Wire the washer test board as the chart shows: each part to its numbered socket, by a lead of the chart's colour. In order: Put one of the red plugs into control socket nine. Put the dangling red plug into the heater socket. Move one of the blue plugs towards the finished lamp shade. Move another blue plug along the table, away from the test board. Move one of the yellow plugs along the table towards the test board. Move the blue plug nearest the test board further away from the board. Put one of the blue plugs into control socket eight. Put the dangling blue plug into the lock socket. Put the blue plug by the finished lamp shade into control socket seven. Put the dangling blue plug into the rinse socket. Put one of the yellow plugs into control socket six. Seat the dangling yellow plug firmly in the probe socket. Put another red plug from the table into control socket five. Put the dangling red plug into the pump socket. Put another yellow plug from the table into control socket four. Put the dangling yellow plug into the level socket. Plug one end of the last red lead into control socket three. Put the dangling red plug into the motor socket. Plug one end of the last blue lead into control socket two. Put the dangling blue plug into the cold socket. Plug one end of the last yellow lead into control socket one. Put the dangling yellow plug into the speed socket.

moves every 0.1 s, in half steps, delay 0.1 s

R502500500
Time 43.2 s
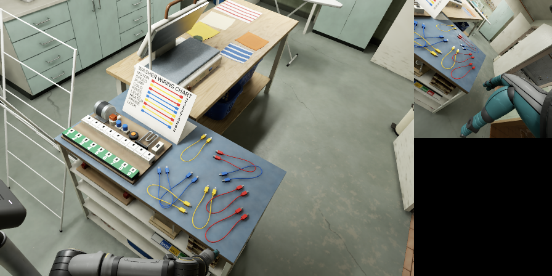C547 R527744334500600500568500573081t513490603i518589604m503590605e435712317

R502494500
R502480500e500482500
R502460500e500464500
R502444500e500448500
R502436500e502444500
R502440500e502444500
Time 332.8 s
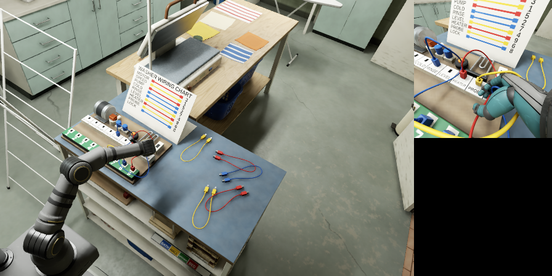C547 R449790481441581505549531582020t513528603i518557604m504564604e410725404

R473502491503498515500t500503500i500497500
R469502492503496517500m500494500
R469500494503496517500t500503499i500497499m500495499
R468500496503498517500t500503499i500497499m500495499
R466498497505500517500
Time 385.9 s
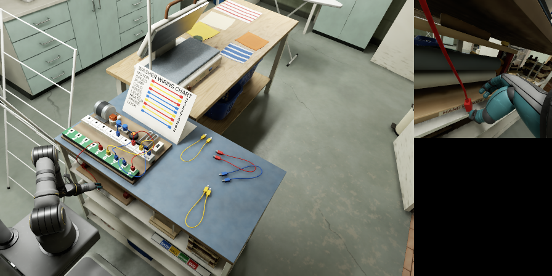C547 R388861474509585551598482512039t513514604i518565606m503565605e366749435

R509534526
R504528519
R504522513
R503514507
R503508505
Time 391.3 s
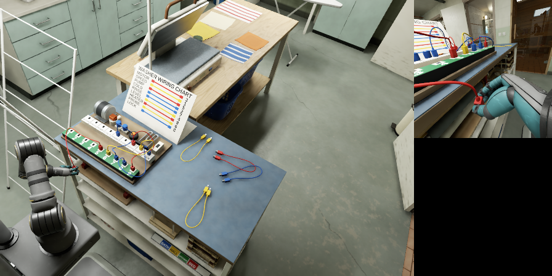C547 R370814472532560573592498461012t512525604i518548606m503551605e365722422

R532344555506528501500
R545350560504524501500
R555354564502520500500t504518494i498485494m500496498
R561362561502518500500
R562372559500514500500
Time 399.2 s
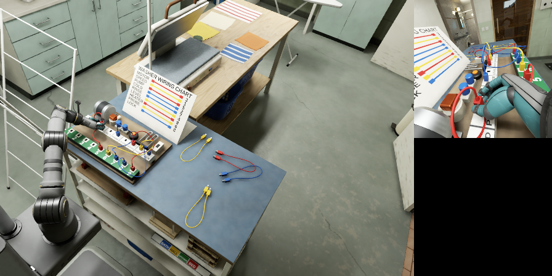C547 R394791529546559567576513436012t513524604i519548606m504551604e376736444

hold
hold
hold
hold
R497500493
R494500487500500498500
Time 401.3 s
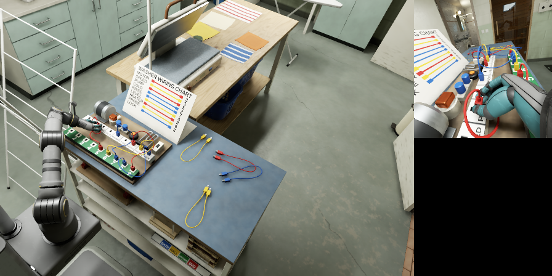C547 R391791526547558566576510436012t512525604i519548606m504551604e374734443

R518498522
R517498518
R513498515
R510498510
hold
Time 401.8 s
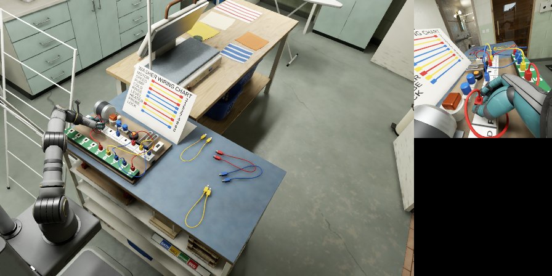C547 R394791530547558566576510436012t512525604i519548606m504551604e375738445

hold
hold
hold
R502492498486500508500
R502486500472500517500
R504480501463500521500
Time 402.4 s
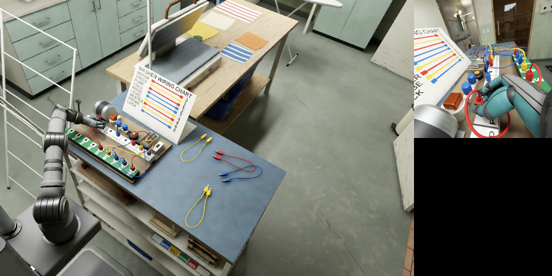C547 R394791531546561564576510436012t512525604i519548606m504551604e375738445

R502482502463498521500
R504486501473498515500
R502492500482500511500
R504494499489500506500
hold
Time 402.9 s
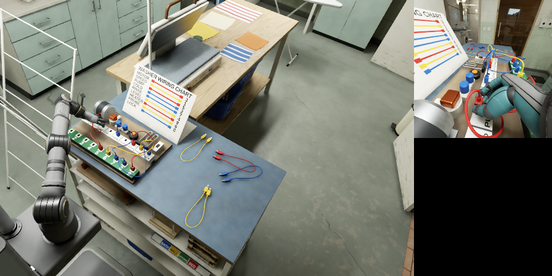C547 R394789531538578550576505435012t512525604i519548606m504551604e376744447

R502498498
hold
hold
R500502498499500496500
R501506496497502493500
R501512496498502491500
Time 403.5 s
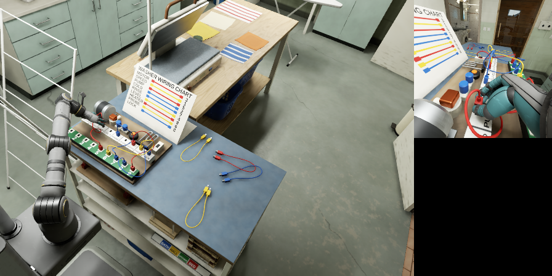C547 R394789530538579548576504435012t512525604i519548606m504551604e376746448

R503514496497502493500
R502516498
R502514498
R502510498
R502508498
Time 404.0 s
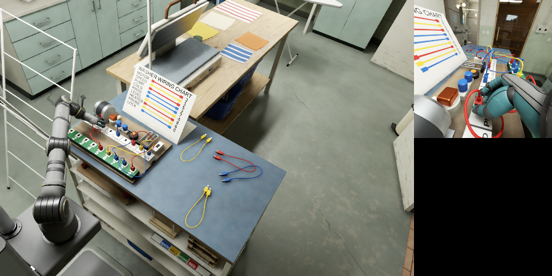C547 R394792530541578547575500434012t512525604i519548606m504551604e374750448

hold
R502504498500500500500
hold
hold
hold
R502512500t502523492i497484494m500494498
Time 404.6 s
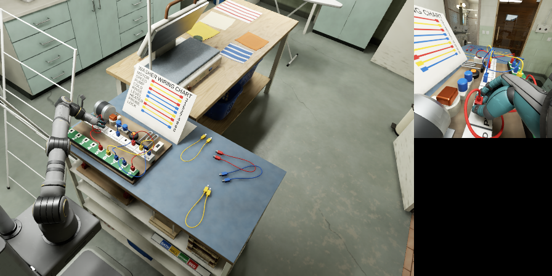C547 R394792530541578547575500434012t512525604i519548606m504551604e374749448

R502518502t504534484i497477488m500490496
R501526504t504536481i498474486m500489495
R499530504
R499532504
R497534506t504535482
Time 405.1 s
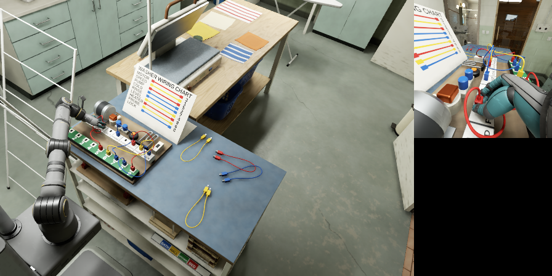C547 R394794530542577547575500434011t513526604i518548606m504550604e374752449

R496528507
R496526507
R499526506
R502524502
R504518499
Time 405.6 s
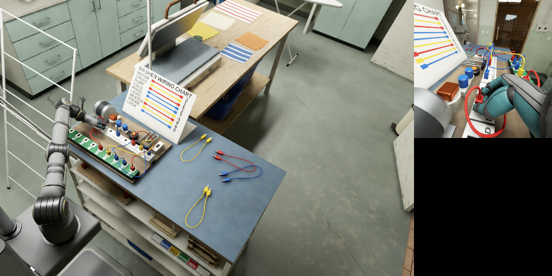C547 R394795531542577547575500433011t513527604i518549606m504552605e372759449

R504512499
R505504497
R505498495
R505498495
hold
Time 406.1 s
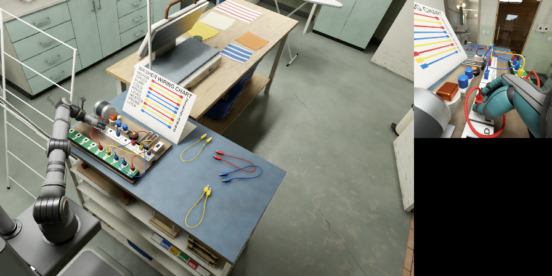C547 R394795530542578547575500434011t513526604i518549606m504551605e374752449

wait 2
Rt503527488i498480490m500491496
Rt501510497i499493498m500497499
Rt500499500i499501500m500501500
Ri499502500m500502500
Rt500499500i500502500m500502500
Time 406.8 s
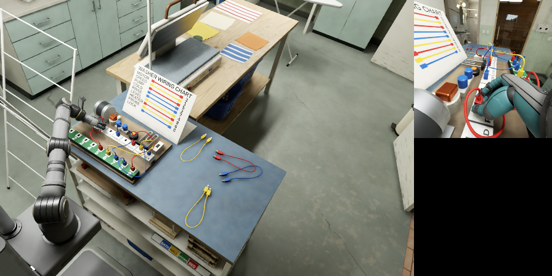C547 R394795530541578547575500434014t513524604i518549606m504551605e375751449

Ri500503500m500503500
Rt500497499i500507499m500506500
Rt500493499i500511499m500508500
Rt500493500i500508500
Rt500497500m500503500
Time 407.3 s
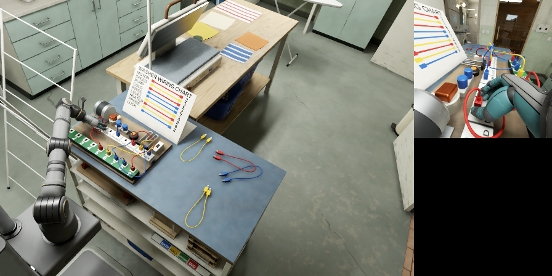C547 R395795530541578547575500434025t513519604i518557605m503558605e375751449

Rt500501501i500501500
hold
R500498498
R496490491
R487480483
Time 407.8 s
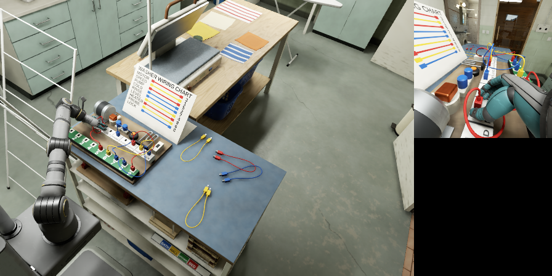C547 R394795530541578547575500434031t513518605i518561605m503561605e375751449

R479464473
R474450466
R472430464
R472412464e494430470
R476394465e490434467
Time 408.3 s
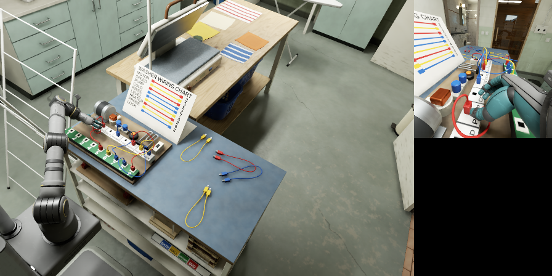C547 R390786525541578547575500434030t513518605i518561605m503561605e375740446

R482386466499498496500
R500394467496492487500
R523410468495484475500
R549434467493472462500
R574454466492462449500
